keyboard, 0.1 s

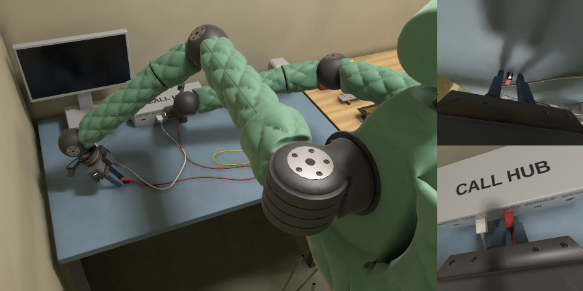R -118 1003 1217, -24 76 60, 93 0 38, 17. L -281 1024 902, 55 84 6, -12 0 99, 28. Base. Camera 1042, 3 69 73, 100 -5 0

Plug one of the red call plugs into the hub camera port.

R> x17
